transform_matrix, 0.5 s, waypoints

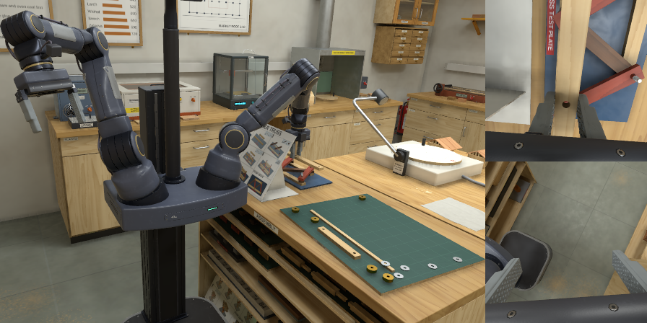R 254 -389 441, 35 20 -91, 50 -86 0, 110. L -63 604 128, 1 0 -100, 1 100 0, 25. Base. Camera 1236 -487 675, -80 50 -33, 51 86 4
right matrix: 0.789 0.504 0.352 0.254 0.461 -0.864 0.204 -0.389 0.407 0.002 -0.914 0.441; gripper: 0.110
left matrix: -1.000 0.010 0.007 -0.063 0.010 1.000 0.004 0.604 -0.007 0.004 -1.000 0.128; gripper: 0.025
base: 0.000 0.000 0.000

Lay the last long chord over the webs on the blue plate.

right matrix: 0.789 0.504 0.352 0.254 0.461 -0.864 0.203 -0.389 0.406 0.002 -0.914 0.441
left matrix: -1.000 -0.001 0.002 -0.159 -0.001 1.000 -0.002 0.596 -0.002 -0.002 -1.000 0.115; gripper: 0.013
